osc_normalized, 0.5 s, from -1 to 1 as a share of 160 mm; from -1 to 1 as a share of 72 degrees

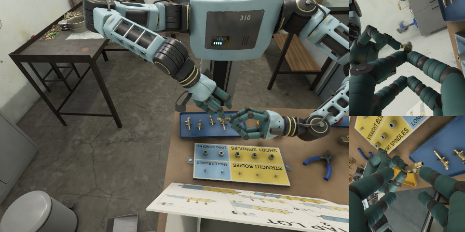R 435 -54 154, 0 62 -78, -68 -57 -46, 30, tips 19 -23 131, 19 23 132, -19 23 131, -19 -23 131. L 454 -3 117, -4 -100 3, 41 -4 -91, 0, tips 19 8 131, 19 -7 131, -19 -5 130, -19 7 130. Base. Camera 845 -124 567, -67 -11 -74, -10 99 -6

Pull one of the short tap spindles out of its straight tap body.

[-0.008, -0.066, 0.000, -0.047, -0.488, 0.682, 0.47, 0.000, 0.000, 0.000, 0.000, 0.000, 0.000, 0.000, 0.000, 0.000, 0.000, 0.000, 0.000, -0.052, 0.003, 0.054, 0.001, -0.490, 0.017, 1.00, 0.000, 0.000, 0.000, 0.000, 0.000, 0.000, 0.000, 0.000, 0.000, 0.000, 0.000, 0.000, 0.000, 0.000, 0.000]
